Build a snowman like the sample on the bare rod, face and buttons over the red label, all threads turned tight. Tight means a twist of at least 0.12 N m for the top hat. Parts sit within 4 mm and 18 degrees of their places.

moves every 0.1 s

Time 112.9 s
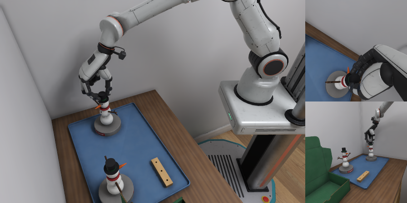C543 R447650427517598504407517468023t520544676i534588678m508589678r485561580l469559572e560542441

R501499501501528500500
R501499501501527500500
R502499501501527500500
R502499501501528500500
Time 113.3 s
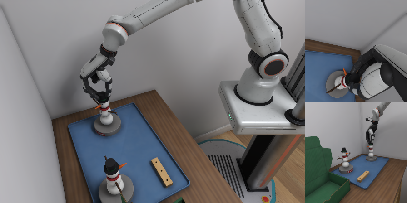C543 R447650427517598497402518509023t521544677i534588678m508589678r485561580l469559572e563540438

R502500501501529500500
R502500501501531500500
R502499501501533499500
R502500501501538499500
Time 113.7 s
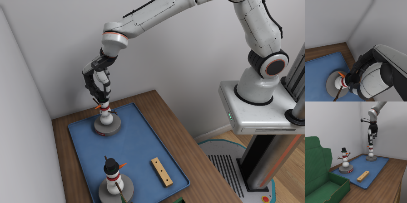C543 R447650427514598489417518553023t521544677i534589678m508589678r485561580l469559572e563540434

R502500501501543499500
R502500501501548499500
R502500501500550499500
R502499500500551499500
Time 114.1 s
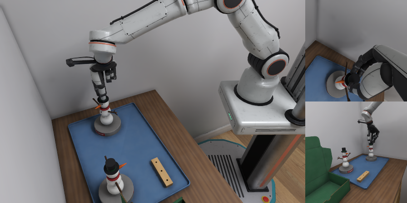C543 R447650428503598482474518595023t521544677i534588678m508589678r485561580l469559572e556547429

R502499500500551498500
R502500500500551498500
R502500500500550499500
R502500500499548499500
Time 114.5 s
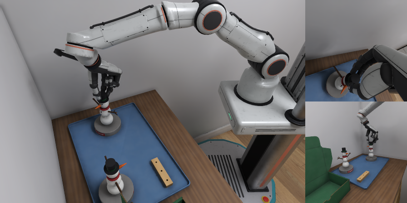C543 R447650428491598485547517586023t521544677i534588678m508589678r485561580l469559572e543562426

R502500500499545499500
R502500500499538499500
R502500500498527500500t501512497i499495499m500494498
R502500500498515500500t501505499i499498500m500497499
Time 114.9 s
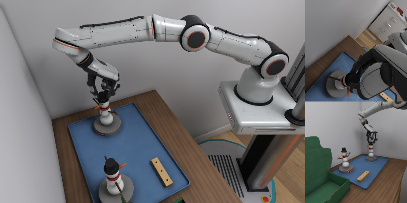C543 R447650428485598491581517556023t521544677i534588678m508589678r485561580l469559572e534579427

R501499500t500499500i500501500m500501500
Rt500499500
Rt500498500i500502500m500502500
Rt500498500i500502500m500502500
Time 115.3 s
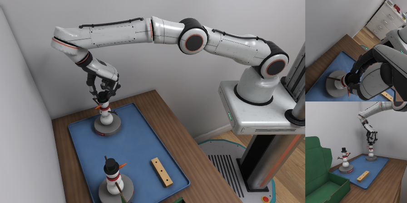C543 R447650427485598490584517551028t521542677i534591678m508591678r485561580l469559572e533582428

Rt500496500i500504500m500504500
Rt500495500i500506500m500505500r500497504l501498505
Ri500504500r501495506l500498504
Rr500498509l501497508
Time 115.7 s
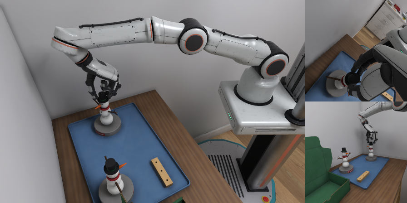C543 R446650427485598490584518551038t521537677i534596678m509596678r486557585l469557576e533582428

Rr500499505l501499505
Rr500500503l501500504
Rr500500503l500500502
R502499501500494500500r500500503l500500502
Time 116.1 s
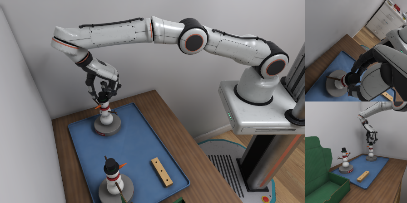C543 R446650427485598490583518552039t521537677i534596678m509597678r486557590l469556582e533582428

R501499502500484500500r500500503l500500502
R501498502500472500500r500500503l501500502
R501497502500462501500
R500496502501454501500l501499501
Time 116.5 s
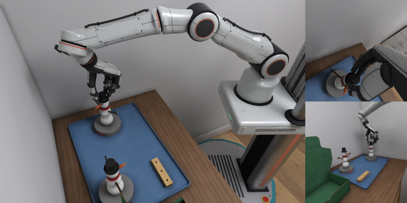C543 R447650428491598484551518584039t521537677i534596678m508597678r486557594l470556584e539569426

R500496501501450501500
R499498500501447501500
R499498501500447501500
R500498501500445501500
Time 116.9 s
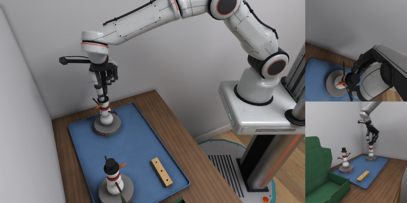C543 R447650428506598482474519595039t521537677i534596678m508597678r486557594l470555584e552551427

R500498500500445502500
R500498500500448502500
R500497500500455502500
R500498500500460502500
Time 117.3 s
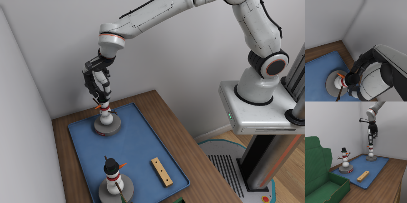C543 R447650427516598491416519551039t521537677i534596678m509597678r486557594l470555584e561542433

R500498500500464502500
R500498501499468501500
R500498501499471501500
R500498501499472501500
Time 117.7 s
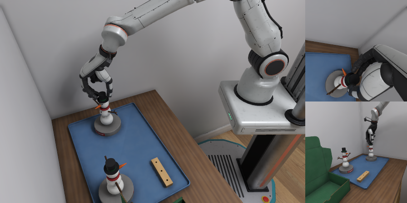C543 R447650427518598499402518506039t521537677i534596678m508597678r486557594l470555584e563540437

R501499500499472501500
R501499500499473501500
R501499500499473500500
R501498500499471500500
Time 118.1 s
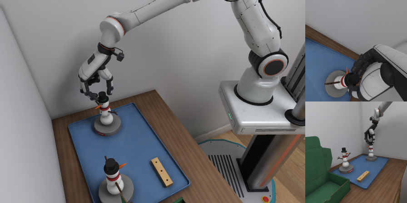C543 R447649427516598507408518465039t521537677i534596678m508597678r486557594l470555584e561541440

R501499500498469500500
R502499501498468500500
R502500500499466500500
R502499500499464499500
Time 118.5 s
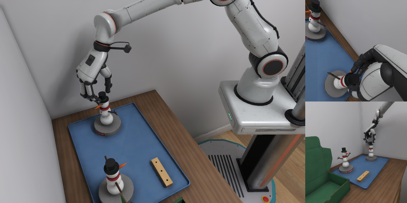C543 R447649427510599514437517425039t521537677i534596678m508597678r486557594l470555584e556546443

R502499500499460499500
R502500500499457499500
R502500500500456499500
R503500501500456499500
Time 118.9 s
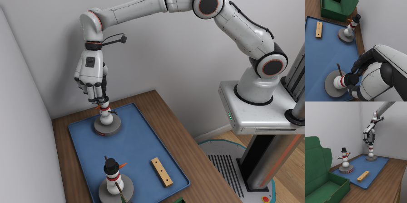C543 R447649427499598517496517402039t521537677i534596678m508597678r486557594l470555584e546557444

R503500501500456499500
R503501501500458498500t501503500i500497500m500497500
R503502500500467498500t501506500i500495500m500495500
R503502500500476498500i500495500m500495500
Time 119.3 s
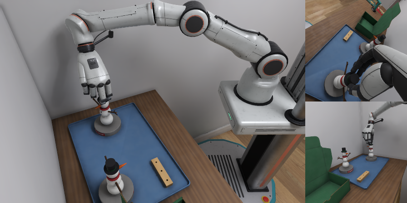C543 R447650427490599514549517415031t521541677i534593678m508593678r486557594l470555584e536572442

R503500501501487498500t500505500i500495500m500495500
Rt500499500i500495500m500495500
R502500500t500499500i500499500m500495500
Rt500502500i500499500m500499500
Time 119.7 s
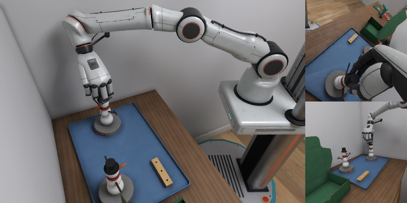C543 R447650427490599514556517419027t521540677i534589678m508588678r486557594l470555584e534578441

Rt500508498i499498499m500499499r500500498l500500499
Rt501512497i499496499m500498498r500500496l501500496
R501499500500502500500t501510497m500497498r500500496
R501499500500510500500i499495499m500496499r500500496l501501496
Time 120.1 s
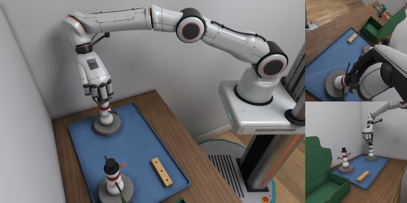C543 R447650427491599514553517417024t521543676i534589678m508589677r486557590l470556581e534578442

R501499500500519500500t501509498r500500496l501501496
R500499500500530500500t501510498m500496499r500501496
R500499500500539501500t501512497i499495498m500495498r500501496l500501497
R500499501500543501500t502514497i499494498r500501496l500501497
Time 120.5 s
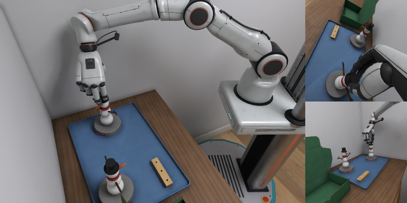C543 R447650427500598518508518402024t521543676i533588678m508588678r486557585l470557576e539566443

R500499501500545501500r500501496l500501497
R499499501500546502500r499501497l500501497
R500499501500544502500
R500499502500541502500t502513497r499502498l500501498
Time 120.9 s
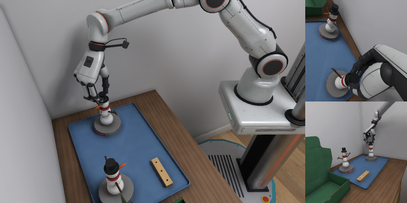C543 R447650427512598514445519418024t521543677i534588678m509588677r486558581l469558573e550552444

R500499502500539502500
R501499501500536502500
R501499501501533502500r500502499
R501499501501531501500
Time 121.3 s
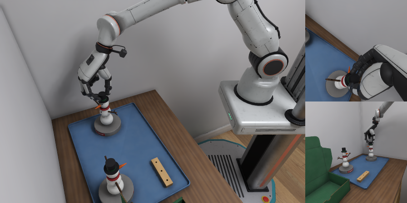C543 R447650427517598507411518458024t521543677i534589678m509588678r486560580l469559572e558544441

R501499501501529501500
R501499501501528501500
R501499502501528501500
R501499502501528500500
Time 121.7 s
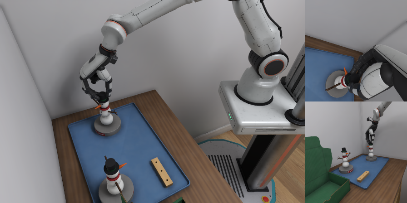C543 R447650428518598499402518499024t521544677i534589678m509588678r486561580l469559572e562540439

R501499501501528500500
R501499501502529500500
R501499501502530500500
R501499501501533500500
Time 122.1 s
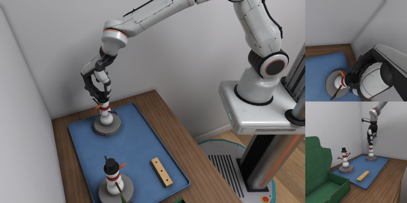C543 R447650428516598491411519542024t521544677i534589678m509588678r486561580l469559572e563540435

R502499502501538500500
R502499502501543499500
R502499502501549499500
R502499501502552499500
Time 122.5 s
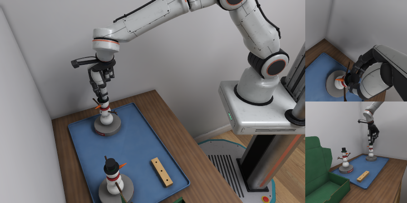C543 R447650428507598483458519589024t521543677i534589678m509588678r486561580l469559572e558545430

R503499501502552499500
R503499501501553499500
R503499501500553499500
R503499500500552499500
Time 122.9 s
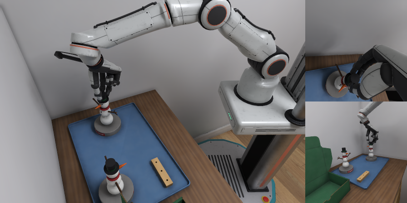C543 R447650428494598484534517592024t521544677i534589678m509588678r486561580l469559572e546559426

R503499500500550499500
R502499500499545499500
R502500500499535499500
R502500500499524499500t502509498i499496499m500496499
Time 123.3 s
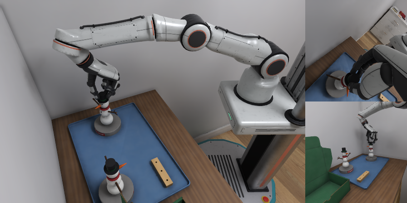C543 R447650427486599491581517556024t521544677i534589678m509589678r486561580l469559572e535578427

R502499501499512500500t501502500i500499500m500499500
Rt500499500i500501500m500501500
Rt500499500i500501500m500501500
Rt500498500i500502500m500502500
Rt500498500i500503500m500503500
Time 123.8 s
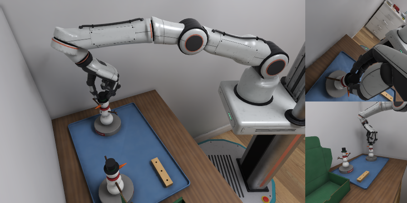C543 R447650427486599491584517551028t521541677i534591678m509590678r486561580l469559572e533582428

Rt500494500i500506500m500506500r500499502l500499502
Rt500496500i500504500l500498505
Rr500497509l501498508
Rr500498506l500499506
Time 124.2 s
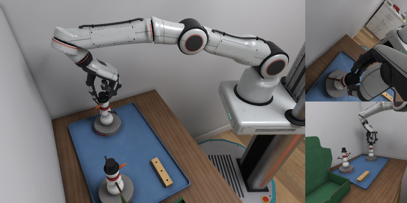C543 R447650428486599491584517551038t521537677i534596678m509596678r486559583l469557577e533582428

Rl501499503
Rr500500503l501500502
R502499501500498500500l501500502
R501499501500490500500r500500503l500500502
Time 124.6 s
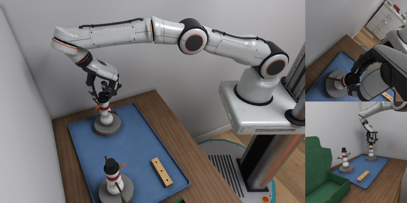C543 R447650428486599491584517552038t521537677i534596678m509596678r486558589l469556581e533582428

R501498501500480500500r500500503l500500502
R501497502500467500500r500500503l500500502
R500496502500457500500l501500502
R500497501500452500500r500499502l501499501
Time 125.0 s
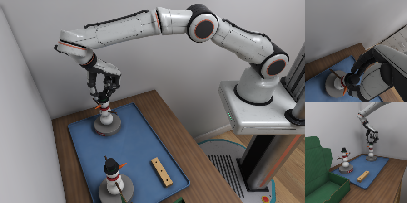C543 R447650428492599485551517584038t521537677i534596678m509596678r486558593l469556584e540567426

R500498501500450501500l501499501
R499498501500448501500
R499497501500447501500
R499498500500446501500
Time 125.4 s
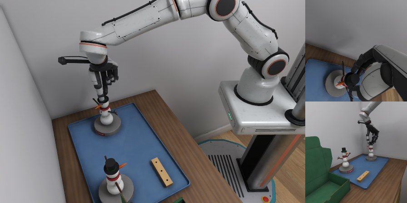C543 R447650427506598483477518595038t521537677i534596678m509596678r486557594l470555585e552550428

R500498500500445502500
R500498500499449502500
R500498500499456502500
R500498501499462502500
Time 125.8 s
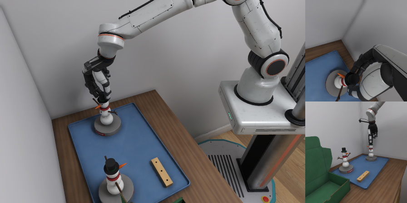C543 R447650427517598491417519552038t521537677i534596678m509596678r486557594l470555585e561541433

R500498501499466501500
R500498501499469501500
R500499501499471501500
R501498500499473501500
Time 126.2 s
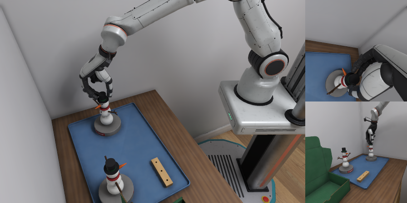C543 R447650427519598500402519506038t521537677i534596678m509596678r486557594l470555585e563540437

R501498500499473501500
R501499500498473500500
R501499501498472500500
R501499500499471500500
